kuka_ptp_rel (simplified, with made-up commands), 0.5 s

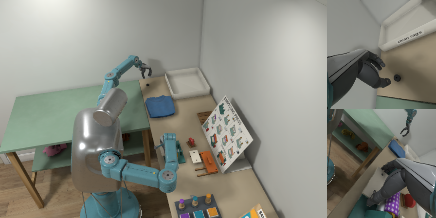R joints 101 33 -89 114 93 -54 -11, 439 -9 60, 1 0 -100, 1 100 0, 96, tips 15 -9 124, 24 102 125, 6 102 125. L joints 105 83 -83 41 94 -58 -15, 460 784 98, 0 0 -100, -87 -49 0, 39, tips 15 -20 125, 24 -74 126, 6 -74 126. Torso joints 174. Base. Camera 218 -1194 1423, 14 75 -65, 98 -21 -3

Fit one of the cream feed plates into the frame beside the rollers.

R: PTP_REL {A1 -0.06, A2 0.04, A3 -0.04, A4 0.08, A5 -0.11, A6 0.06, A7 0.05}
R: GRIP(96.0)
R: SET_thumb({thumb_x -3.3, thumb_y -32.8, thumb_z -8.1})
R: SET_index({index_x 2.8, index_y 18.0, index_z -5.4})
R: SET_middle({middle_x 1.1, middle_y 18.5, middle_z -2.6})
L: PTP_REL {A1 0.01, A2 0.03, A3 0.00, A4 0.07, A5 -0.03, A6 -0.01, A7 0.04}
L: GRIP(39.8)
